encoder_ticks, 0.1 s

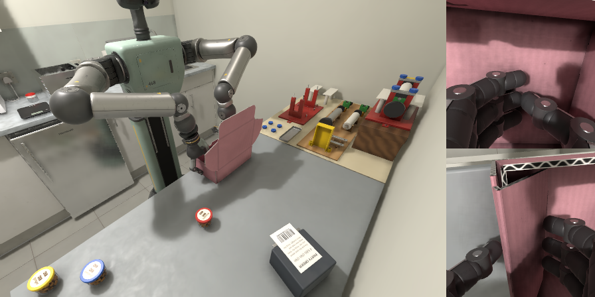R joints 92 36 -103 112 -66 -8 75, 501 -98 40, 14 18 -97, -1 98 18, 39, tips 0 -27 144, 23 30 146, 0 29 146, -23 29 146. L joints 99 13 -117 95 -68 6 81, 507 59 18, 1 6 -100, 1 100 6, 0, tips 0 8 142, 23 -4 144, 0 -5 144, -23 -4 144. Torso joints 735. Base. Camera 1010 -502 613, -56 58 -59, 74 68 -4
3096,2456,871,3319,1298,1954,2897,39,0,-27,144,23,30,146,0,29,146,-23,29,146,3180,2193,721,3131,1276,2116,2969,0,0,8,142,23,-4,144,0,-5,144,-23,-4,144,735,0,0,2048

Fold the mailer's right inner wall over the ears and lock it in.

3097,2421,859,3299,1269,1944,2918,33,0,-24,144,23,27,146,0,27,146,-23,26,146,3170,2193,716,3126,1284,2110,2966,0,0,5,141,23,-5,145,0,-5,145,-23,-6,145,734,0,0,2048
